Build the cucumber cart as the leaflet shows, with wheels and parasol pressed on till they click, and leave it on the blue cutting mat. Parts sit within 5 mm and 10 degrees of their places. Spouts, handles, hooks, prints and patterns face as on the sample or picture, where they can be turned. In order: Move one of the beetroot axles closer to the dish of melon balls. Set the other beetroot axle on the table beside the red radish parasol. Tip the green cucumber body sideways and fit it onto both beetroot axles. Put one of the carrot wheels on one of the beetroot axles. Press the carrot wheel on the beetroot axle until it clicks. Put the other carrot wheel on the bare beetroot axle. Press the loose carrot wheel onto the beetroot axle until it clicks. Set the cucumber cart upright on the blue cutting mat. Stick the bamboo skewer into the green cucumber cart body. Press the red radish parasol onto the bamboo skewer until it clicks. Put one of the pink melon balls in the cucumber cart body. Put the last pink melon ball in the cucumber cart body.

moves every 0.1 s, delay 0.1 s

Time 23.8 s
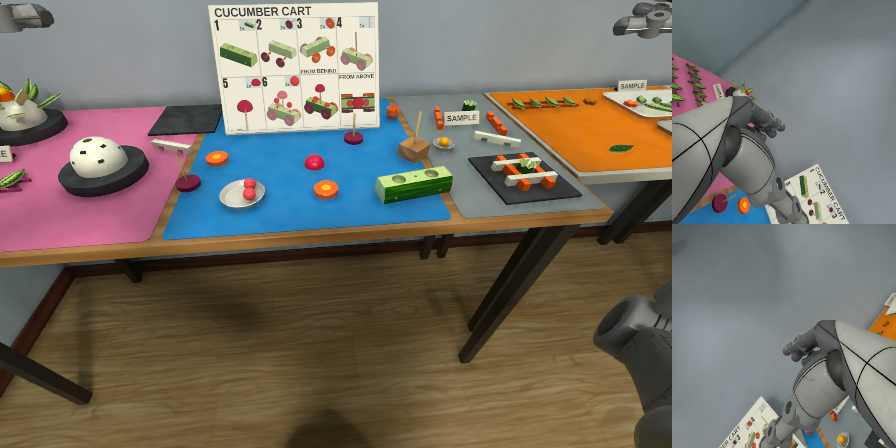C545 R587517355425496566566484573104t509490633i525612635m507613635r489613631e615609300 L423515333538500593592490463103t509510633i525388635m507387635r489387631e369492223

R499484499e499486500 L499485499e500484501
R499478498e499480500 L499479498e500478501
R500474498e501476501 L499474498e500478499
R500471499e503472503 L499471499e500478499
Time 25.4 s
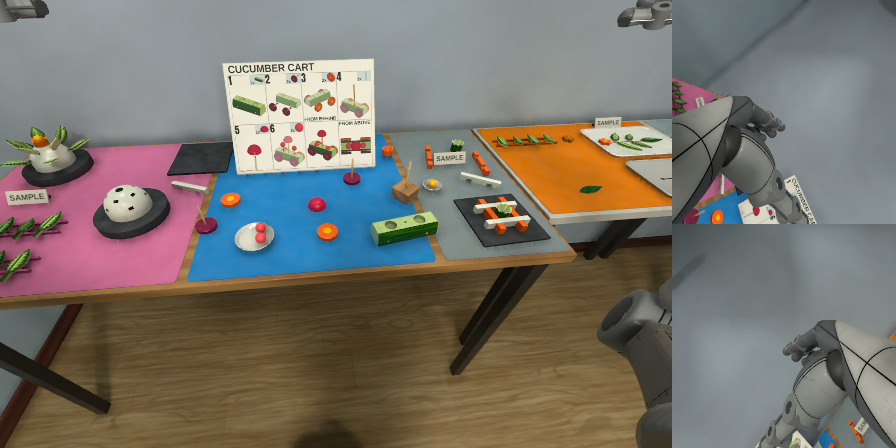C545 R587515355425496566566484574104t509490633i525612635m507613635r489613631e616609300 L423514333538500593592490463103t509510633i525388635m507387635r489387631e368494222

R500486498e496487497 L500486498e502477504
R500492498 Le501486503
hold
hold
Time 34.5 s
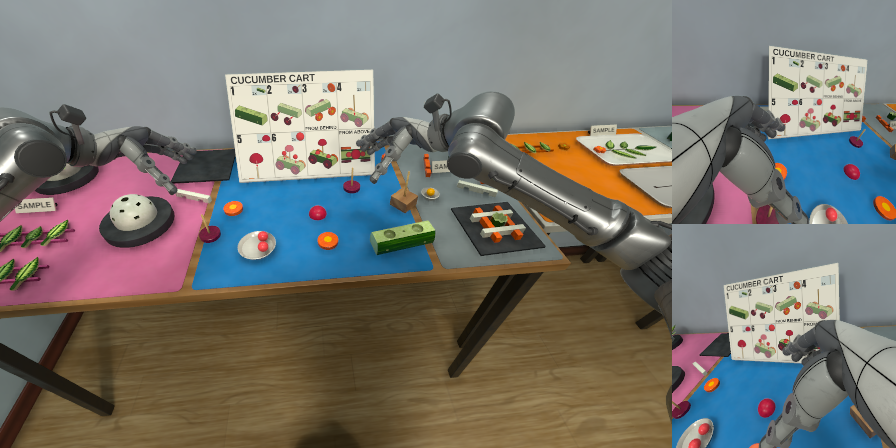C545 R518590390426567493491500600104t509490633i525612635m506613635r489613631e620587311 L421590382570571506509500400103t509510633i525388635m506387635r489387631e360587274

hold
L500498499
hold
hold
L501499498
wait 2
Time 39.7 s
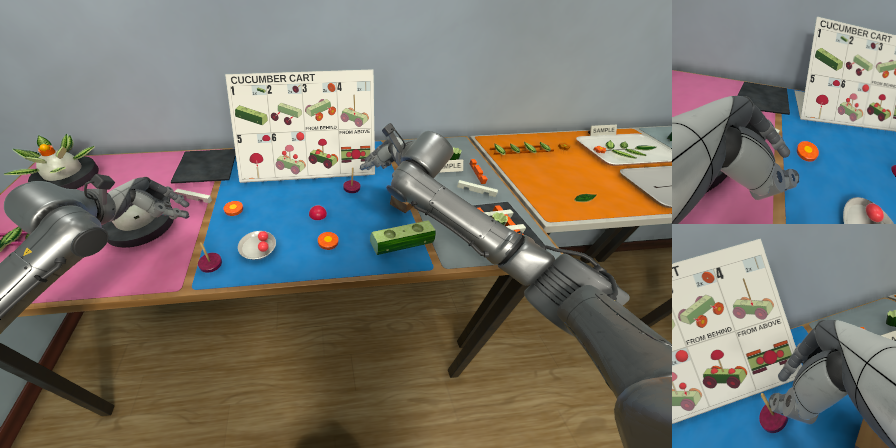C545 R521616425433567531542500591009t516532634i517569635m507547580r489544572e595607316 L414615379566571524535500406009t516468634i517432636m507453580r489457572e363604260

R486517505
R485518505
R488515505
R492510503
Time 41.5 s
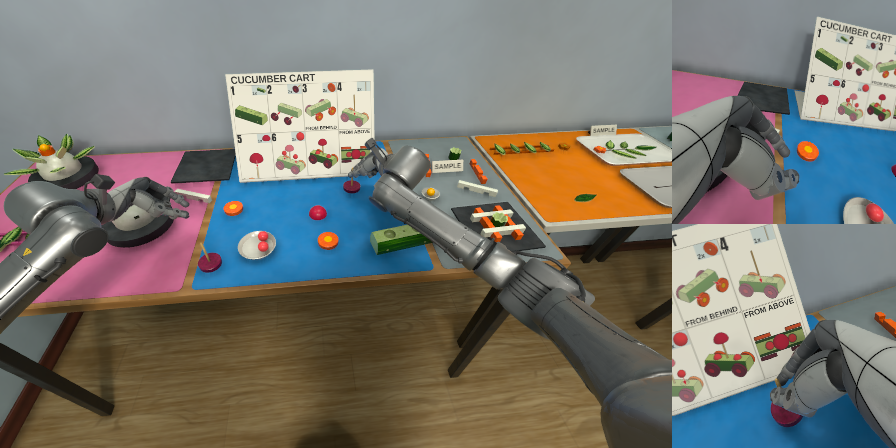C545 R514626429433568531542500591000t517540634i517560636m507547580r489544572e586610317 L414615379566571524535500406009t516468634i517432636m507453580r489457572e363604260

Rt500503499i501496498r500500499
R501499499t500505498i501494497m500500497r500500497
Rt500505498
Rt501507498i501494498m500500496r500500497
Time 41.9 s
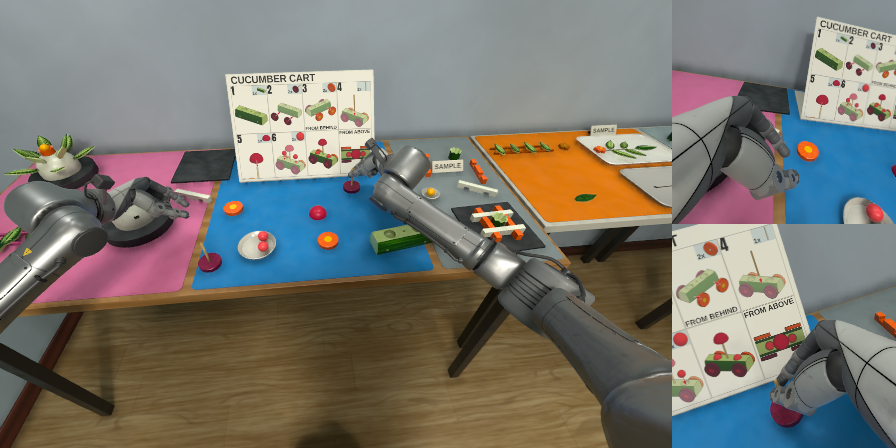C545 R514626429433568531542500591000t517540634i518558635m507547579r489544570e586610317 L414615379566571524535500406009t516468634i517432636m507453580r489457572e363604260

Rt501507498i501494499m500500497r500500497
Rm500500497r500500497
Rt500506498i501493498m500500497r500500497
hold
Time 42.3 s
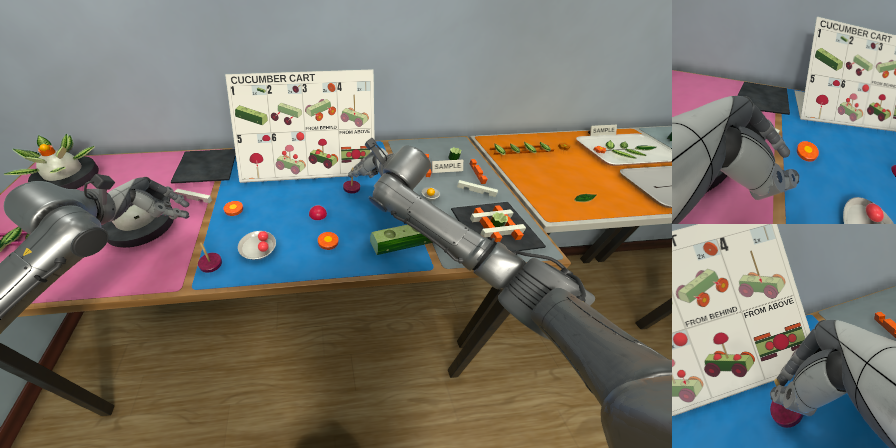C545 R514626429433568531542500591000t517541634i518558636m507547575r489544566e586610317 L414615379566571524535500406009t516468634i517432636m507453580r489457572e363604260

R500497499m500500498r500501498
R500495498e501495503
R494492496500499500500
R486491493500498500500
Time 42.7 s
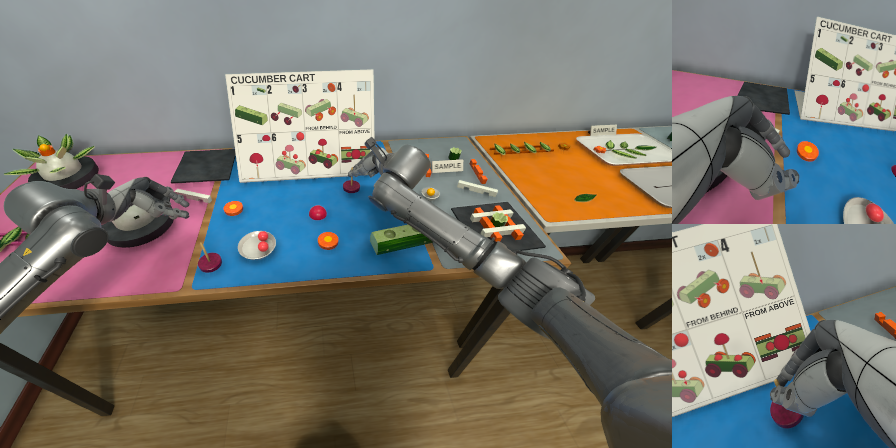C545 R514625429433568531542500591000t517541634i518558636m507547572r489545564e587610317 L414615378566571524535500406009t516468634i517432636m507453580r489457572e364604260

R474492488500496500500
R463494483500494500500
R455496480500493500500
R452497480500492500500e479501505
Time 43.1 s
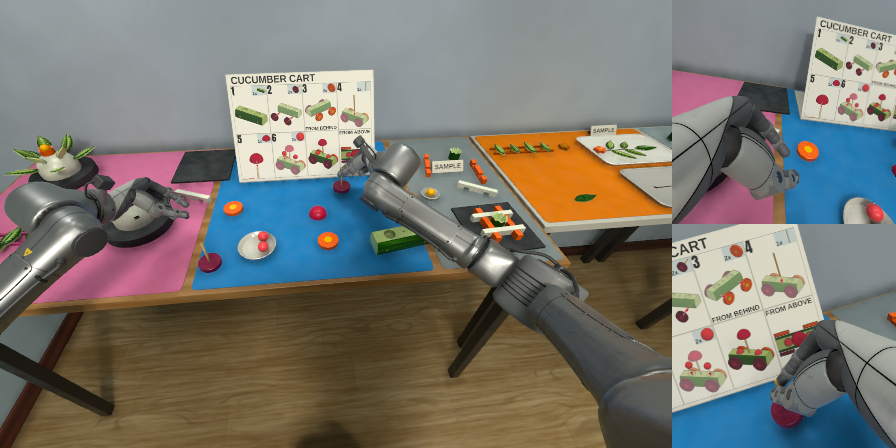C545 R504622424432568527537500593000t517541634i518558636m507547572r489545564e583610319 L414615379566571524535500406009t516468634i517432636m507453580r489457572e363604260

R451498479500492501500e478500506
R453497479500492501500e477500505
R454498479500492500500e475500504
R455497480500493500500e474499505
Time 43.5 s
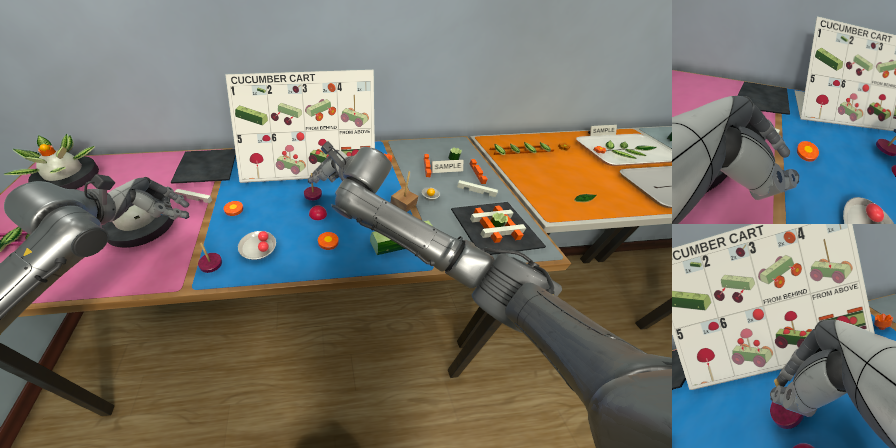C545 R484622416429567520527500596000t517541634i518558636m507547572r489545564e575611320 L414615379566571524535500406009t516468634i517432636m507453580r489457572e364604260

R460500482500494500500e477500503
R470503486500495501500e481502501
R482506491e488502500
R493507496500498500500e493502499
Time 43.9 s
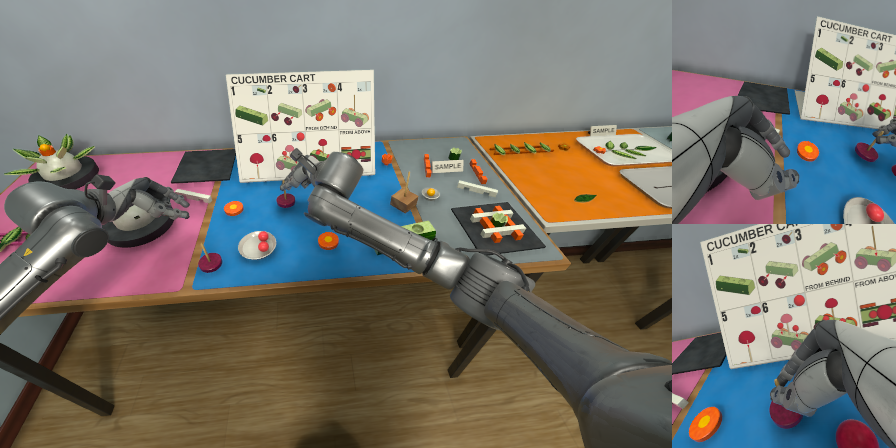C545 R467622409427567513518500598000t517541634i518558636m507547572r489545564e566611321 L415616379566571524535500406009t516468634i517432636m507453580r489457572e364604260

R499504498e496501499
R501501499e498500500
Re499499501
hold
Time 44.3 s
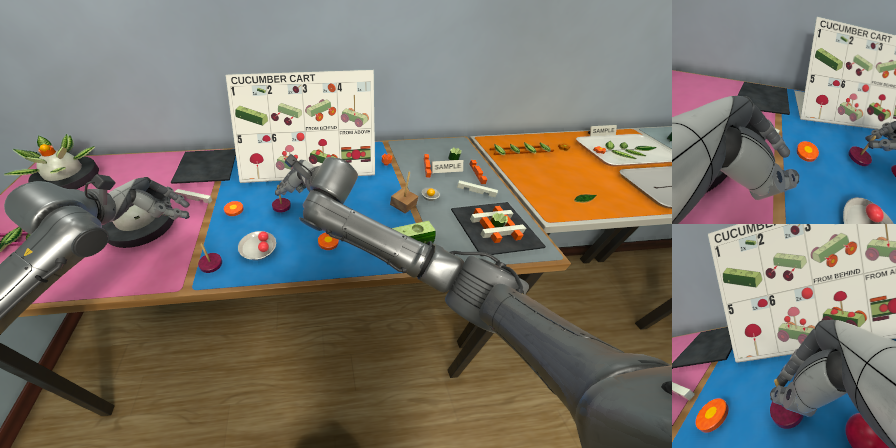C545 R465625408427568512516500599000t517541634i518558636m507547572r489545564e564612321 L415615379566571524535500406009t516468634i517432636m507453580r489457572e364604260

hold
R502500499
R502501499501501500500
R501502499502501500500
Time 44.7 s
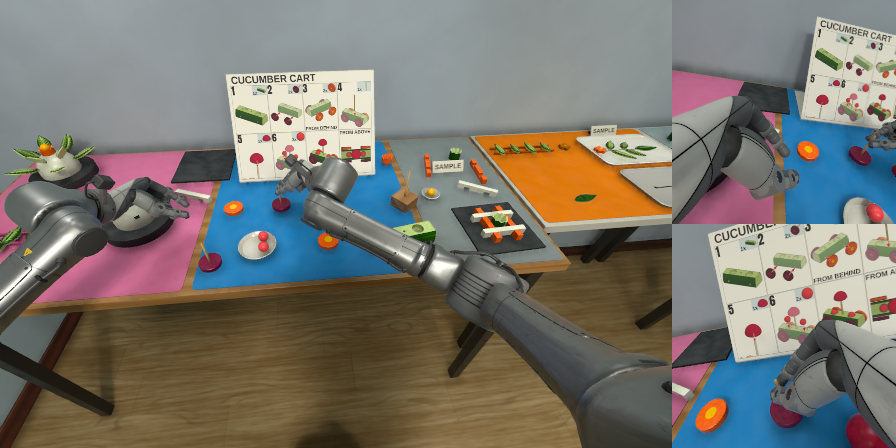C545 R465624408427568512516500599000t517541634i518558636m507547572r489545564e564612321 L415615379566571524535500406009t516468634i517432636m507453580r489457572e364604260

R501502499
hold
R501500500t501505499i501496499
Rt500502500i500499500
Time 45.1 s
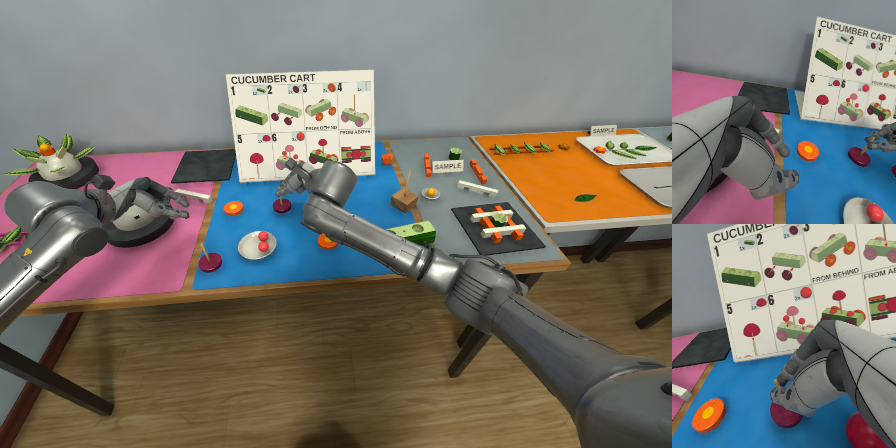C545 R465626408427567514517498598000t517541634i518558636m507547572r489545564e564613320 L415615379566571524535500406009t516468634i517432636m507453580r489457572e364604260

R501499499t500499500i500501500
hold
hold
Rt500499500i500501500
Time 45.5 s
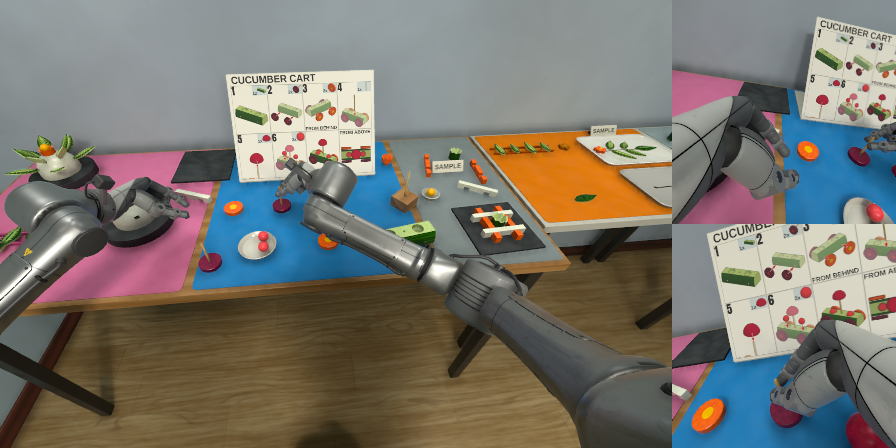C545 R465626408427567514517498598000t517539634i518559636m507547572r489545564e564613320 L415615379566571524535500406009t516468634i517432636m507453580r489457572e364604260

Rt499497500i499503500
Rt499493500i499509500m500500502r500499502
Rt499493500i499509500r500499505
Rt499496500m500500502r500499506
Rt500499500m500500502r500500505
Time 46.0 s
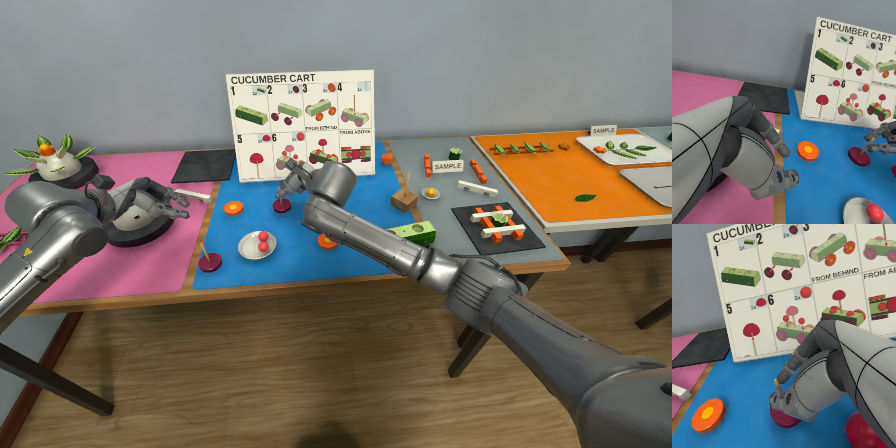C545 R465626408427567514517498598007t516533634i517566636m507547574r489544566e564613320 L415615379566571524535500406009t516468634i517432636m507453580r489457572e364604260

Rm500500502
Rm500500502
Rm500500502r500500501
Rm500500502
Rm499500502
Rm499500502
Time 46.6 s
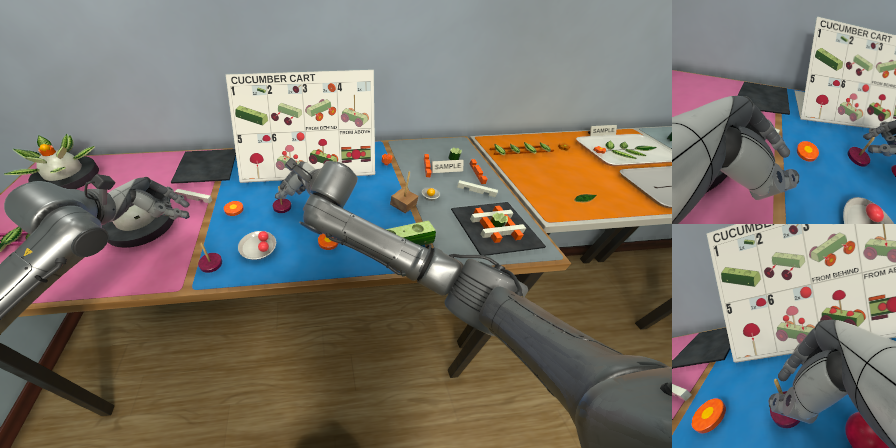C545 R465626408427567514517498598010t516532634i517569636m507547578r489544571e564613320 L415615379566571524535500406009t516468634i517432636m507453580r489457572e364604260

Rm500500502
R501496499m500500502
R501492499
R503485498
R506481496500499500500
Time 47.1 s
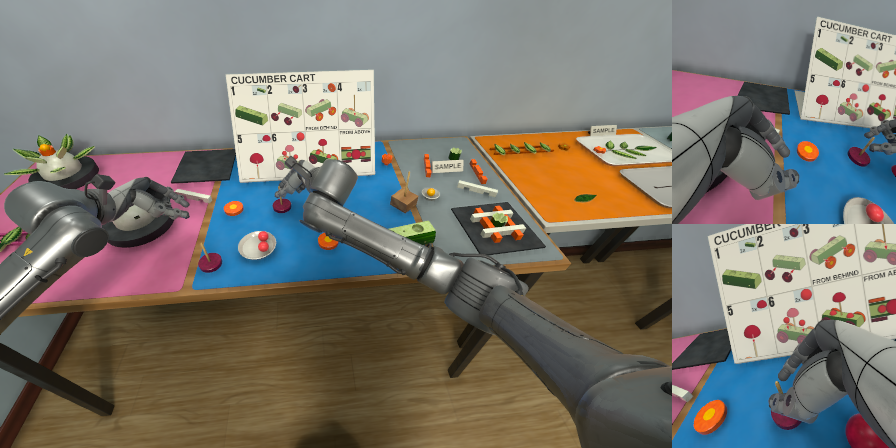C545 R465625408427567514517498598010t516532634i517569636m507547580r489544571e564613320 L415615379566571524535500406009t516468634i517432636m507453580r489457572e364604260

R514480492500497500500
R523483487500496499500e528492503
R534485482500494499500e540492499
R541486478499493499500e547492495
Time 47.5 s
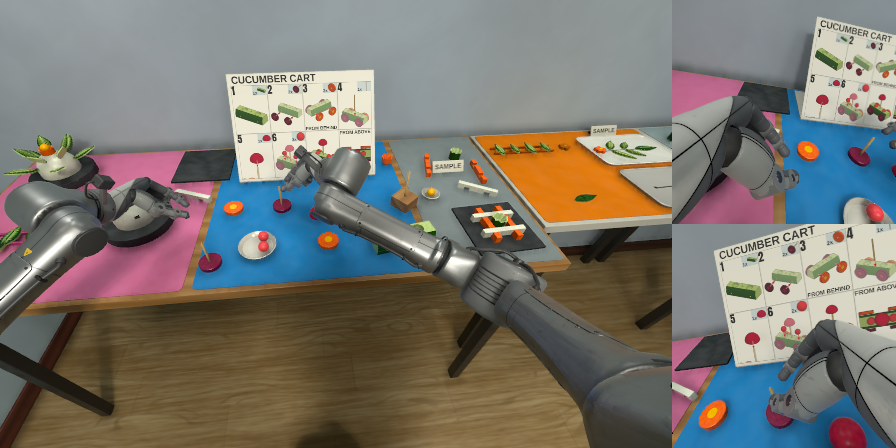C545 R472617405428568511514498599010t516532634i517569636m507547580r489544571e571610321 L415615379566571524534500406009t516468634i517432636m507453580r489457572e364604260

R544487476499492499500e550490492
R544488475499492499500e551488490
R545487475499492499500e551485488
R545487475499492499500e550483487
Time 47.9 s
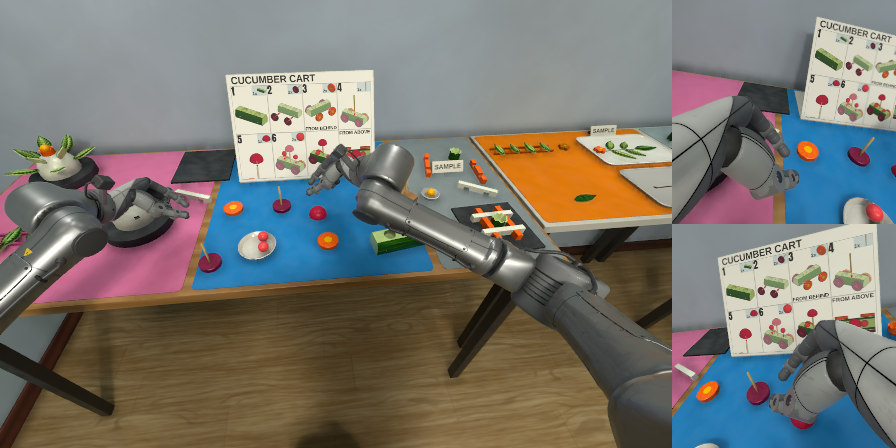C545 R489612395428569504504499600010t516532634i517569636m507547580r489544571e591607318 L414615379566571524534500406009t516468634i517432636m507453580r489457572e364604260

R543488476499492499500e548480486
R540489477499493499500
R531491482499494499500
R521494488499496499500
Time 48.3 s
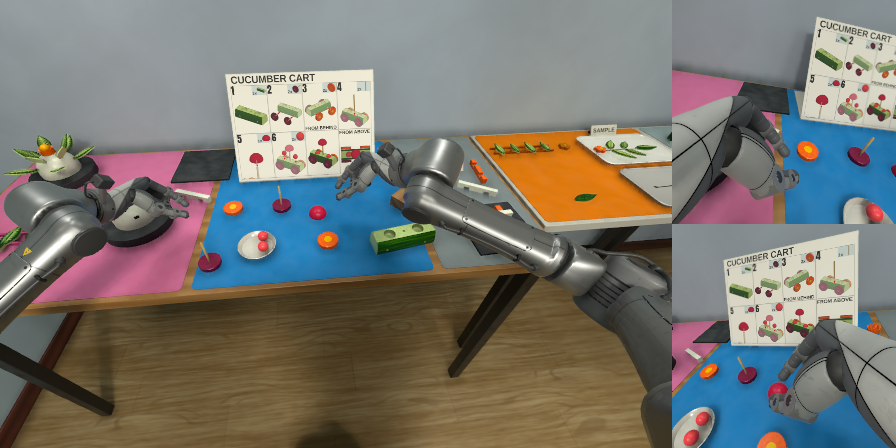C545 R503608387429570497495499600010t516532634i517569636m507547580r489544571e610600312 L414615379566571524534500406009t516468634i517432636m507453580r489457572e363604260

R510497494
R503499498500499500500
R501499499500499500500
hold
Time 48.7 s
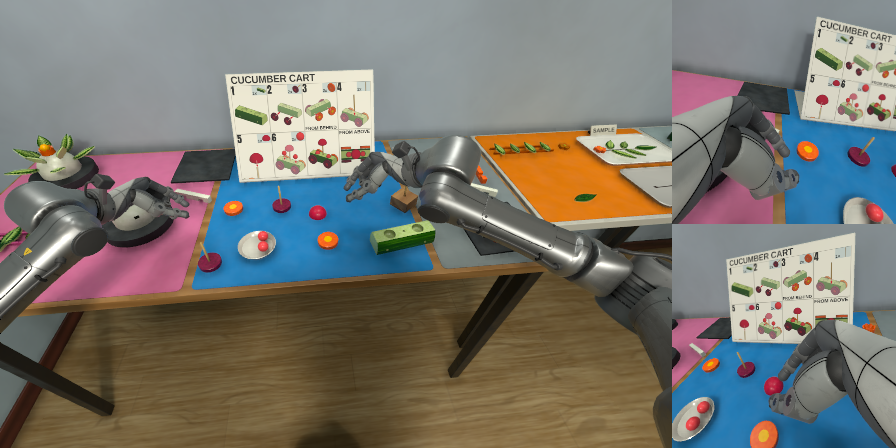C545 R509607384429571494492500600010t516532634i517569636m507547580r489544571e616597309 L414615379566571524535500406009t516468634i517432636m507453580r489457572e363604260

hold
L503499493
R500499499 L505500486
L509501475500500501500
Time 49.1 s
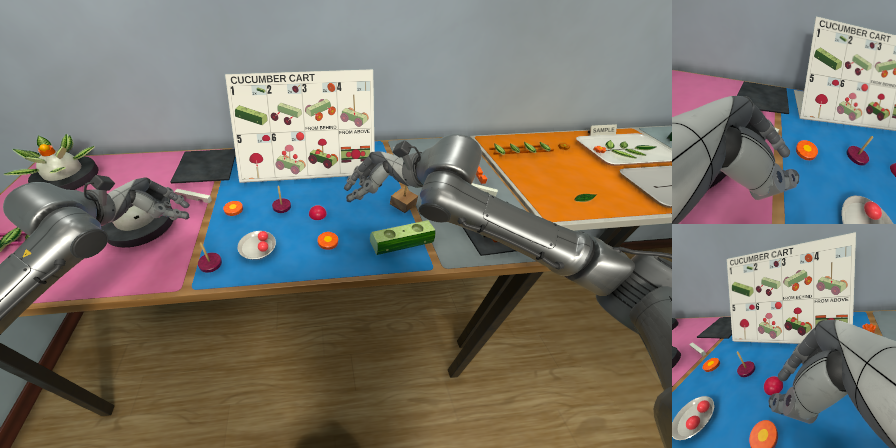C545 R509607383430571494491500600010t516532634i517569636m507547580r489544571e616597309 L415615377566571524535500406009t516468634i517432636m507453580r489457572e363605259

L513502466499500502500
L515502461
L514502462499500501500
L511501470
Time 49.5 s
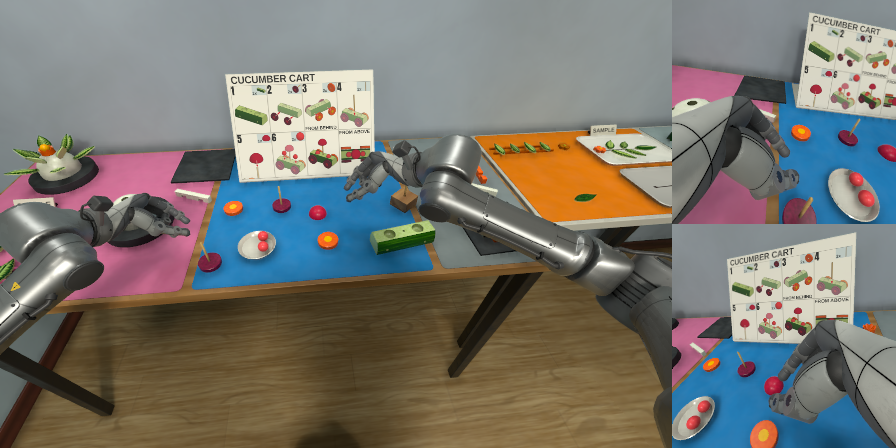C545 R509606383430571494491500600010t516532634i517569636m507547580r489544571e616597309 L419616364565572525535500406009t516468634i517432636m507453580r489457572e362607251

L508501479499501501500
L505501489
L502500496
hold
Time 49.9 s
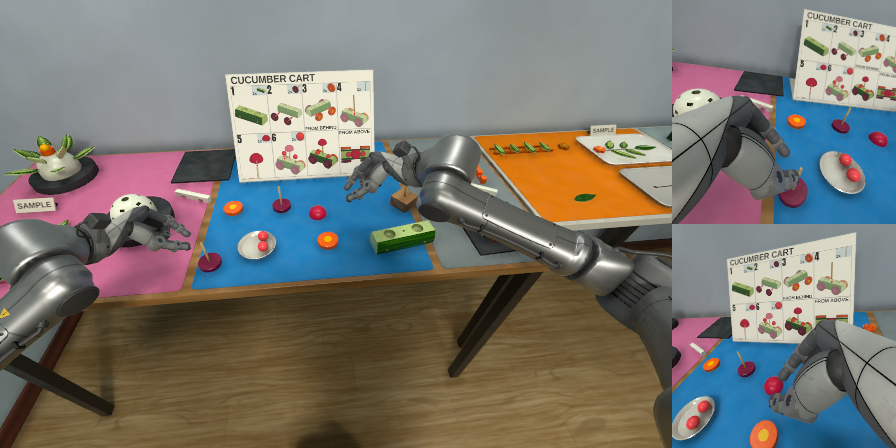C545 R509606384430571494491500600010t516532634i517569636m507547580r489544571e616597309 L422617357564573524535500406009t516468634i517432636m507453580r489457572e362608244

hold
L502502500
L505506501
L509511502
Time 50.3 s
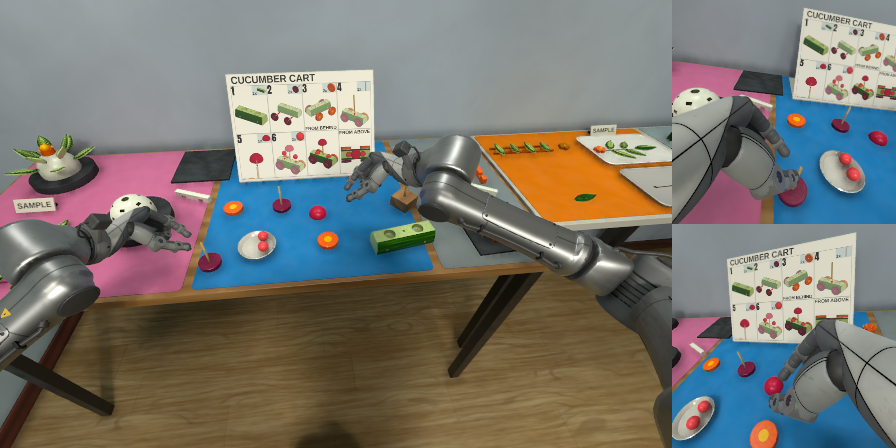C545 R509606384430571494491500600010t516532634i517569636m507547580r489544571e616597309 L422618357564573523534500406009t516468634i517432636m507453580r489457572e362608244

L511514503
L510514503
L509513502
L506508501
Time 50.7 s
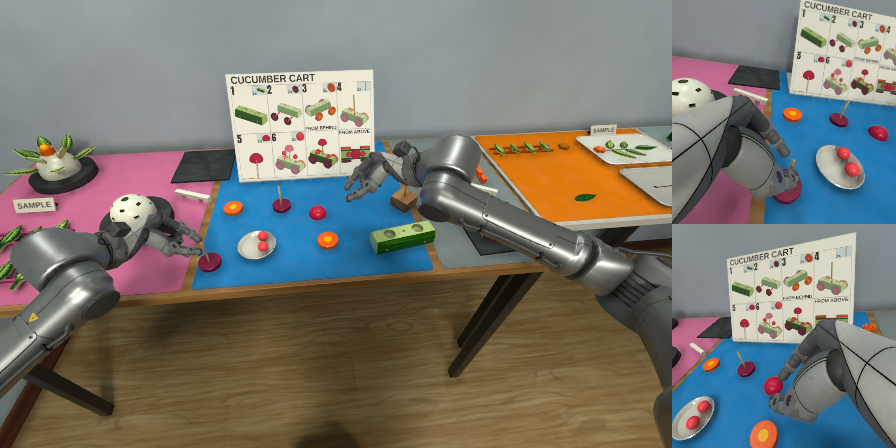C545 R509606384430571494491500600010t516532634i517569636m507547580r489544571e616597309 L426623358564573523534500406009t516468634i517431636m507453580r489457572e365613245

L504504500
L502501500
hold
hold
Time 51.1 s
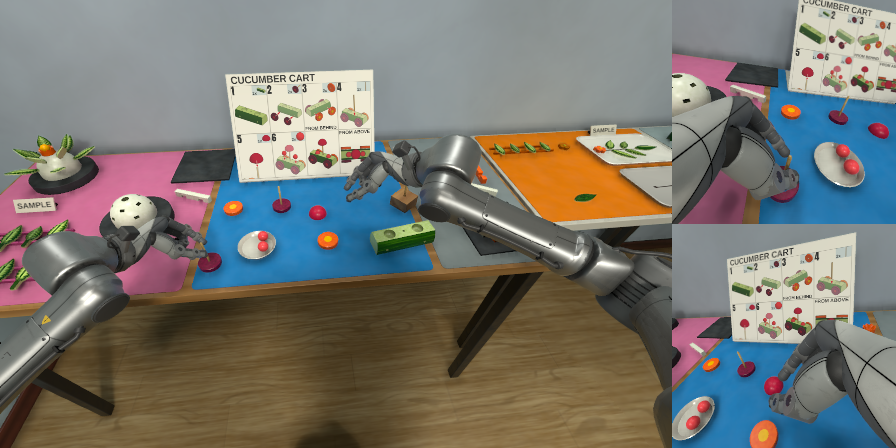C545 R509606384430571494491500600010t516532634i517569636m507547580r489544571e616597309 L428626359564573523534500406009t516468634i517432636m507453580r489457572e367615246

hold
Lt500497500i500504500
Lt501496500i501505500
Lt501496500i501506500
Lt501496500i501506500
Lt500497500i500505500
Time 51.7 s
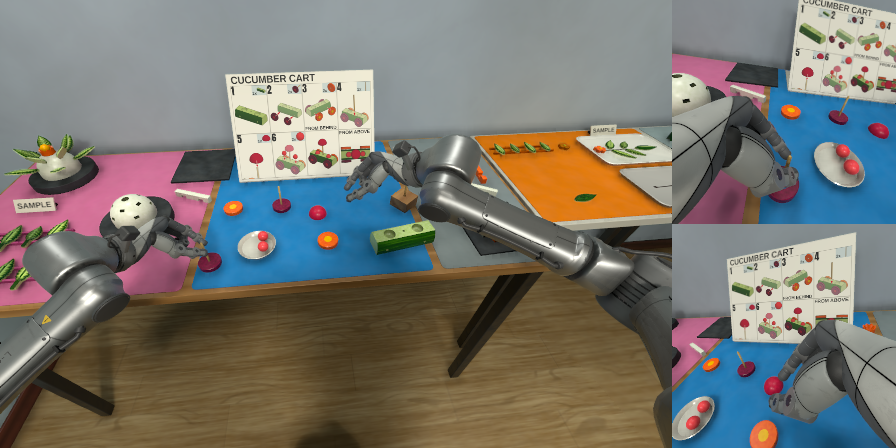C545 R509606384430571494491500600010t516532634i517569636m507547580r489544571e616597309 L428626359564573523534500406003t516464634i517436636m507453580r489457572e367615246

Lt500497500i500506500
Lt500497500i500506499
Lt501496500i501504499
Lt500498499i501504499
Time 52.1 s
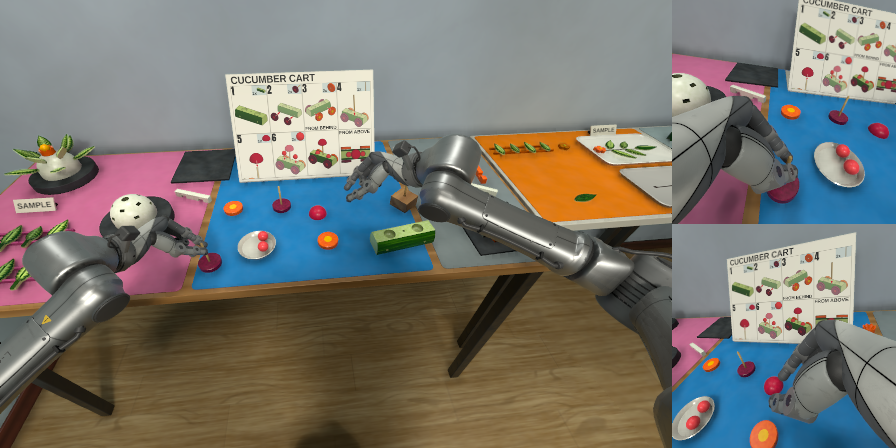C545 R509606384430571494491500600010t516532634i517569636m507547580r489544571e616597309 L428625359564573523534500406000t517461634i518442636m507453580r489457572e367615246

Lt500494498i501506498m500500497r500500497
Lt500495498i501507498
Lt501494498i501507498m500500496r500500497
Lm500500497r500500497
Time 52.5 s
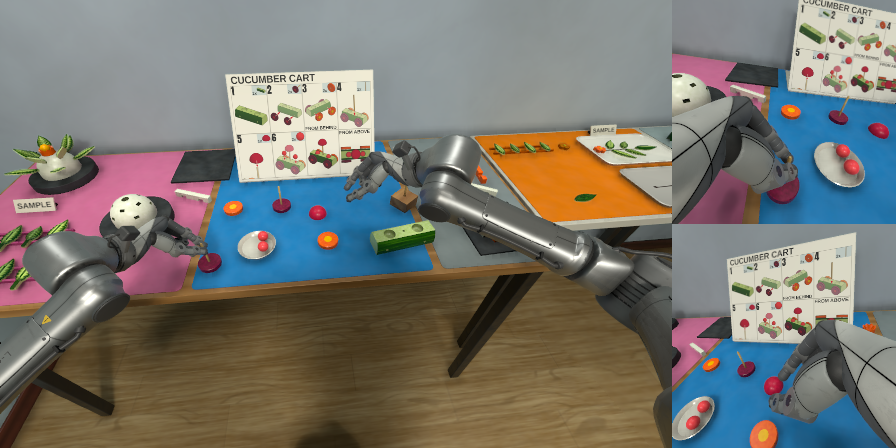C545 R509606384430571494491500600010t516532634i517569636m507547580r489544571e616597309 L428626359564573523534500406000t517461634i518443636m507453578r489457569e367615246

L501497499m500500497r500500497
L501494499m500500497r500500497
L504488501
L510480505501501500500m500500498r500499498
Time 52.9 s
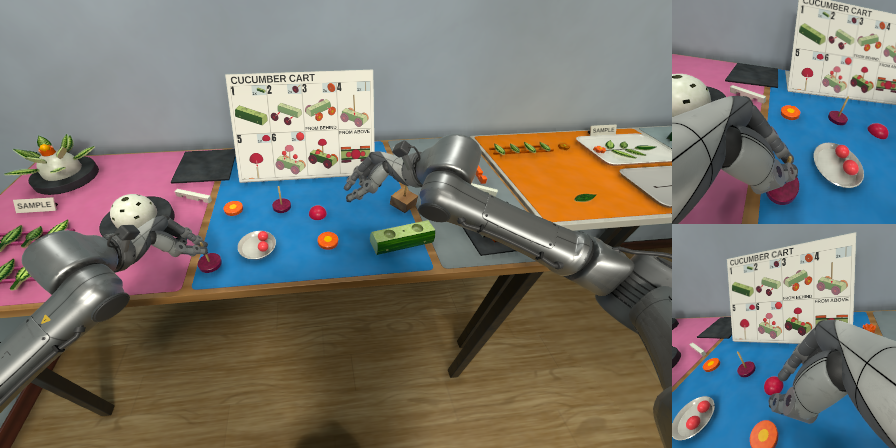C545 R509606384430571494491500600010t516532634i517569636m507547580r489544571e616597309 L428625359564573523534500406000t517460634i518444636m507453574r489457566e367615246

L518473510501503500500
L525470516500505500500
L532473520499506501500
L537479523500506501500
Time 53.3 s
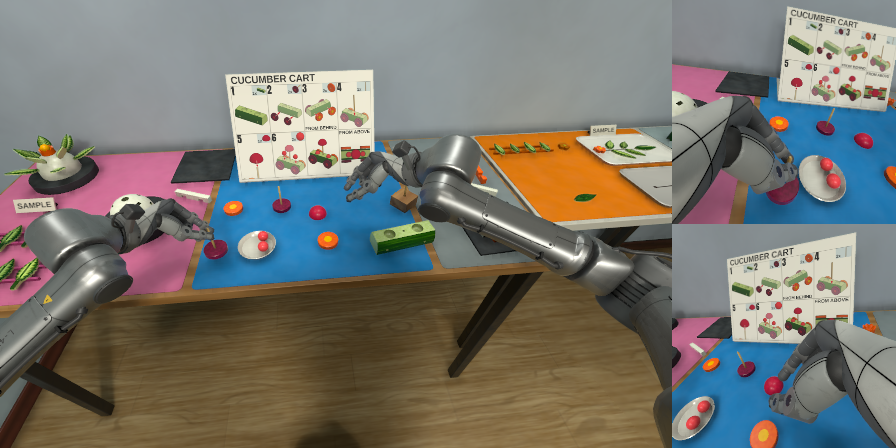C545 R509606384430571494491500600010t516532634i517569636m507547580r489544571e616597310 L433617362565573522532500405000t517461634i518444636m507453572r489456564e368612256

L541487525500507500500
L543493527500507500500
L543498527501507500500
L542504525501507500500
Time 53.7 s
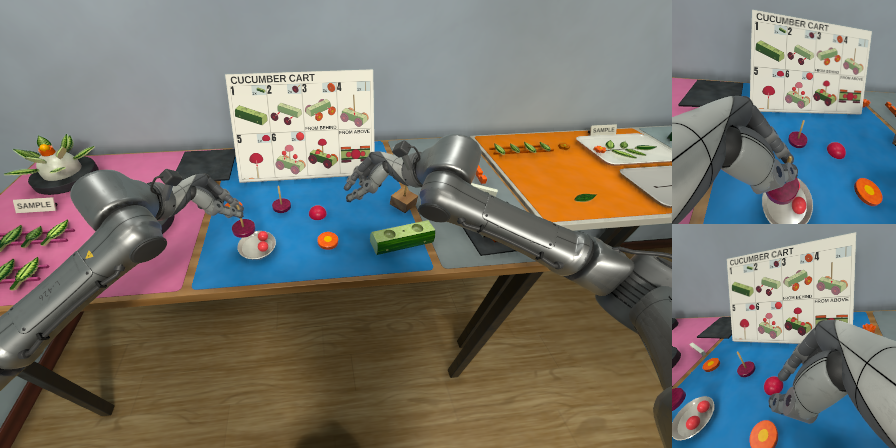C545 R509606383430571494491500600010t516532634i517569636m507547580r489544571e616597309 L450610373566574514522500402000t517460634i518444636m507453572r489456564e375611274

L539512523501506500500
L535521521500506500500
L528526517500505500500
L520527512
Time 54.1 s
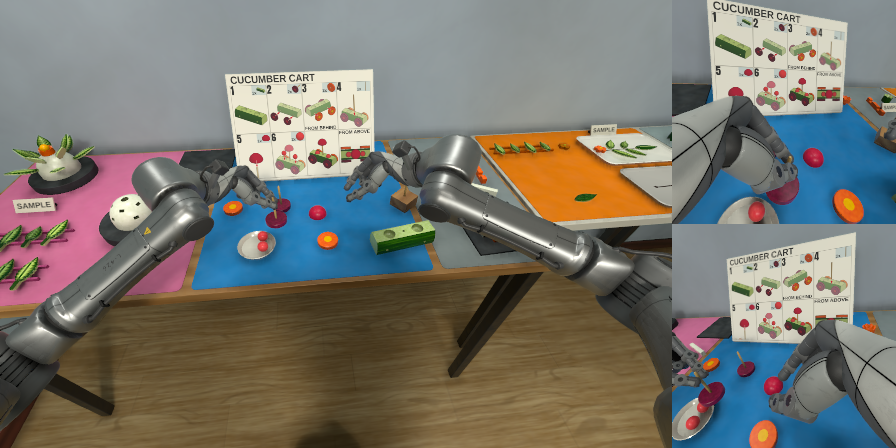C545 R509606383430571494491500600010t516532634i517569636m507547580r489544571e616597309 L466614383567574508512500401000t517460634i518444636m507453572r489456564e386612287

L511523507501501499500
L505515502
L501507500
L500502499
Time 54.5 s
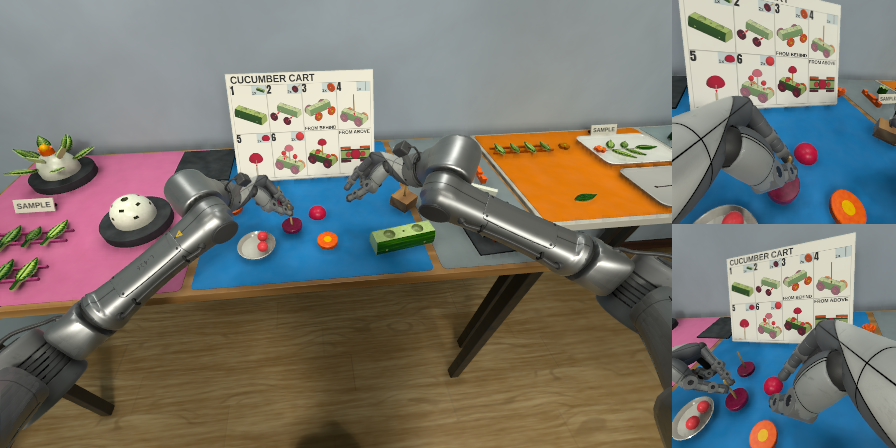C545 R509606383430571494491500600010t516532634i517569636m507547580r489544571e616597309 L472623387568573506509500400000t517460634i518444636m507453572r489456564e392616288

hold
hold
hold
hold
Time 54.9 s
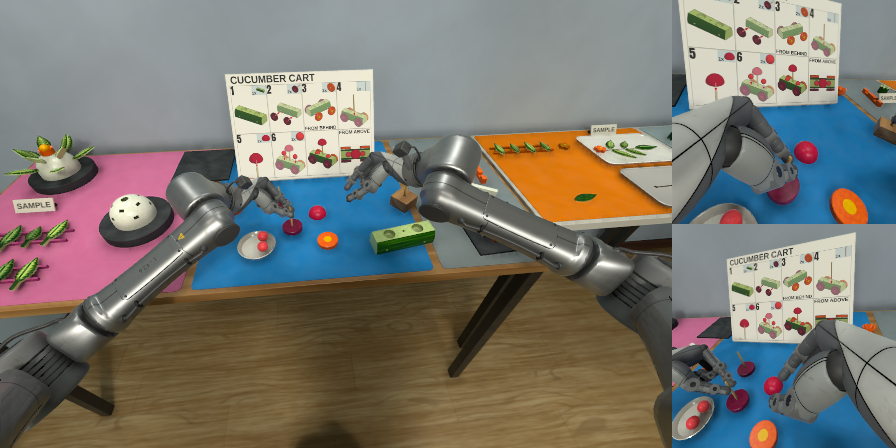C545 R509606383430571494491500600010t516532634i517569636m507547580r489544571e616597309 L472624387568573507509500400000t517460634i518444636m507453572r489456564e392616288

L499500499501500499500
L499502499
L499503499501500499500
L500502499501500499500
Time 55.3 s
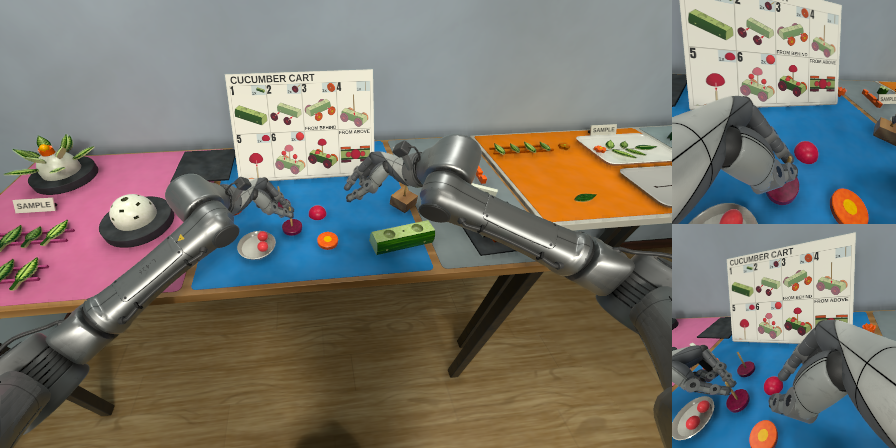C545 R509606383430571494491500600010t516532634i517569636m507547580r489544571e616597309 L472625387568573507509501400000t517460634i518444636m507453572r489456564e392617287

Lt501496499i500504499
Lt500499500i500501500
Lt500501500i501500500
Li500499500
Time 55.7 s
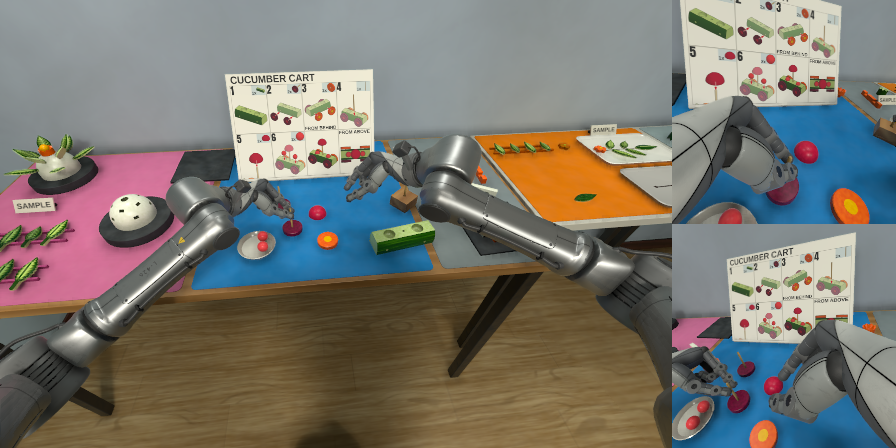C545 R509606383430571494491500600010t516532634i517569636m507547580r489544571e616597309 L472625387569572508509502400000t517461634i518443636m507453572r489456564e392618287

hold
Lt500500499i499497500
Lt500502499i499494500
Lt499506500i499487499m500500502r500500502
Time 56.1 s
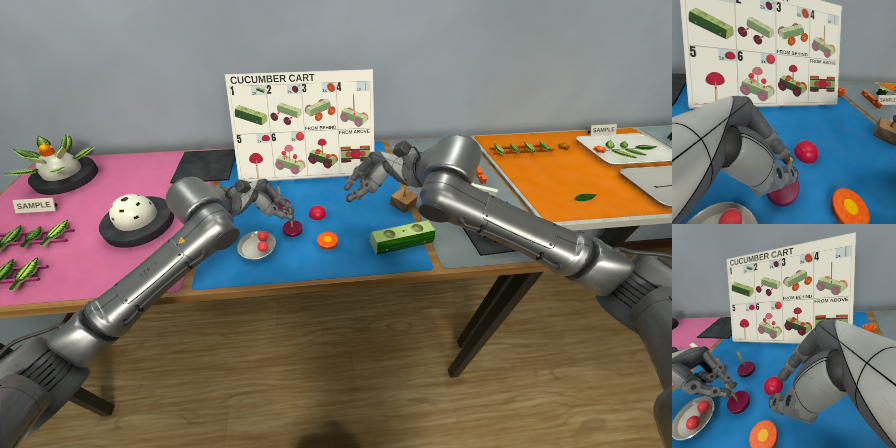C545 R509606383430571494491500600010t516532634i517569636m507547580r489544571e616597309 L472625387569572508509502400000t516463634i518445636m507453572r489456564e392618287

Lt498509500i497477499m500500505r500501505
Lt499506501i499487499m500500506r500501506
Lt500502500i500497500m500500502
Lt500498500i500504500m500500502r500500503
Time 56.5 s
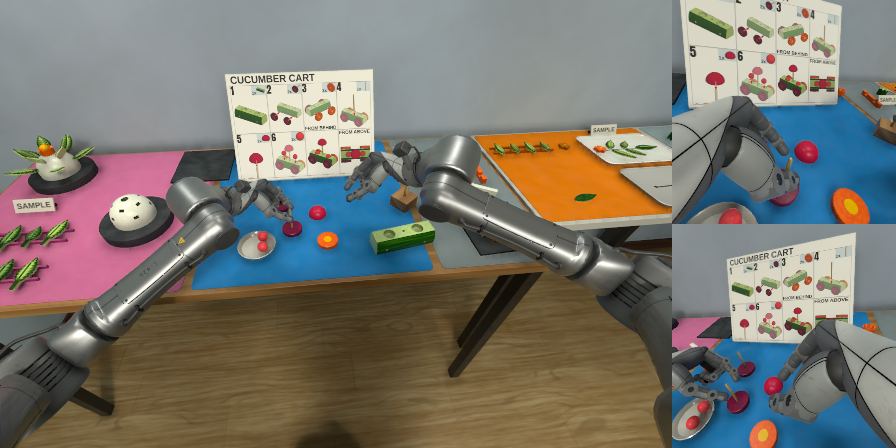C545 R509606383430571494491500600010t516532634i517569636m507547580r489544571e616597309 L472625387569572508509502400015t515471634i516427635m507453577r489457568e392618287

Lt501497500i500504500m500500502
hold
Lt500498500m500500502
hold
hold
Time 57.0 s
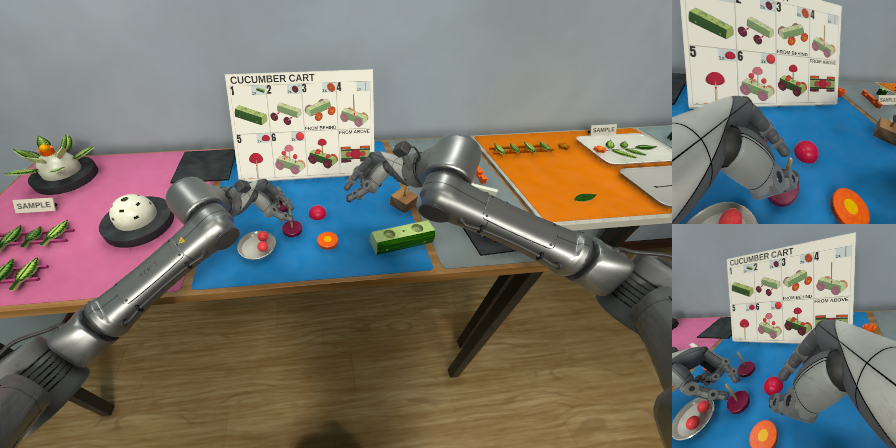C545 R509606383430571494491500600010t516532634i517569636m507547580r489544571e616597309 L472625387569572508509502400009t516468634i517431636m507453580r489457571e392618287

hold
Rt500499500i500502500m500500501
Rt498490502i500513502m499501512r500499505
Rt496475502i501527502m499511533r499501526
Rt494465499i504535499m498541549r498529553
Rt495468497i508529497m500561540r499559553
Rm501553520r501559531
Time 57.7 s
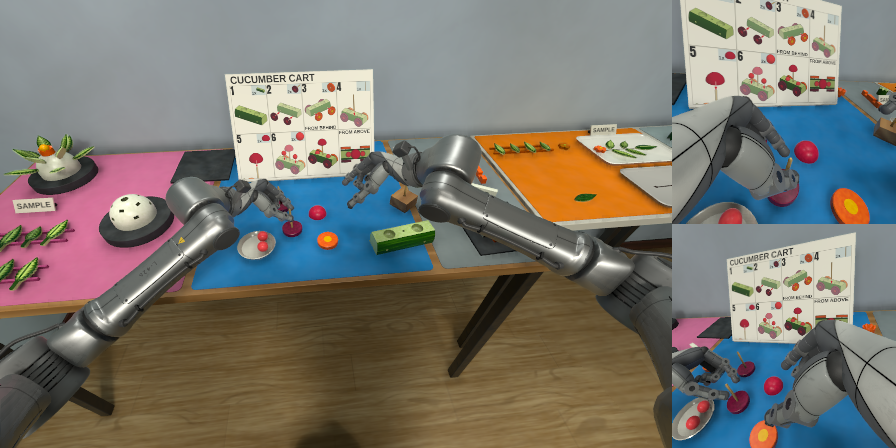C545 R509606383430571494491500600039t513516637i517590638m505552605r488542589e616597309 L472625387569572508509502400009t516468634i517431636m507453580r489457571e392618287

Rm501525502r501540507
Rm501509499r501519498
hold
R500499499501499499500 L500497499t500504500i500496500
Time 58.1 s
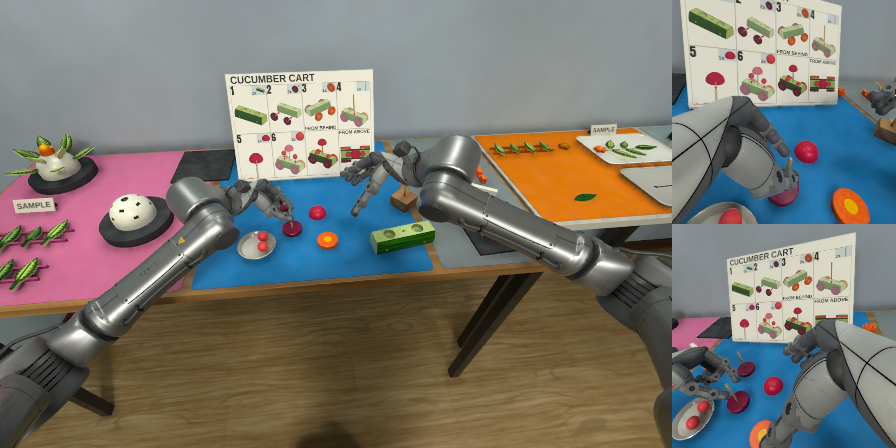C545 R509606383430571494491500600104t509490633i525612635m506610635r489609633e616597309 L472625387569572508509502400009t516468634i517431636m507453580r489457571e392618287

R502500498502497498500 L500494499t499507500i500493500
R504501498505494497500 L499488499t498510500i499490500
R505502497508490495500 L498482497500501502500t498511500i499489500
R506502496509487493500 L496479494500502505500t498511500i499489500
